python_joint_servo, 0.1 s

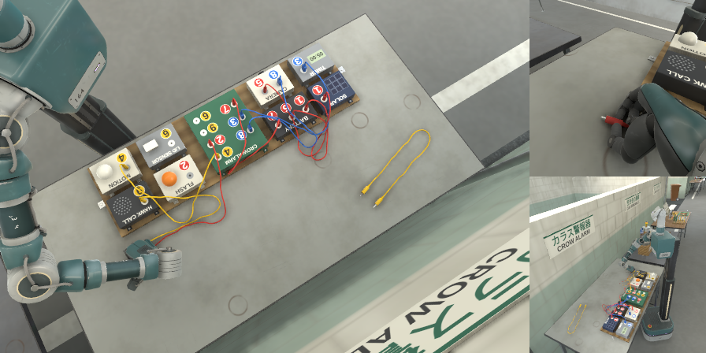R joints 28 51 -70 81 -109 99 63, 259 -357 -15, -18 -47 -86, -93 38 -1, 0, tips 18 34 106, 19 56 108, 6 43 70, -9 40 62, -21 40 56. Torso joints 870. Base. Camera 639 -186 1187, -10 22 -97, 91 42 0
arm.servo_j([0.485, 0.894, -1.220, 1.409, -1.907, 1.723, 1.094])
arm.gripper.move(0.000)
arm.move_thumb(0.018, 0.034, 0.106)
arm.move_index(0.019, 0.056, 0.108)
arm.move_middle(0.006, 0.043, 0.070)
arm.move_ring(-0.009, 0.040, 0.062)
arm.move_little(-0.021, 0.040, 0.056)
torso.move(0.870)
base.move(0.000, 0.000, 0.000)

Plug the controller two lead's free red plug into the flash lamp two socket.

arm.servo_j([0.483, 0.888, -1.223, 1.397, -1.911, 1.717, 1.089])
arm.move_thumb(0.018, 0.036, 0.105)
arm.move_index(0.020, 0.051, 0.106)
arm.move_middle(0.006, 0.043, 0.067)
arm.move_ring(-0.009, 0.040, 0.060)
arm.move_little(-0.021, 0.040, 0.055)
